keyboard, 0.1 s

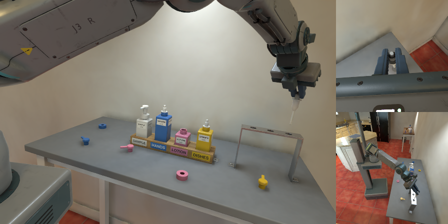R 417 70 614, 59 64 49, 64 0 -77, 12. Base. Camera 367, 2 26 97, 100 -8 0

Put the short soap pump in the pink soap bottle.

> a24 w9 q2 x12
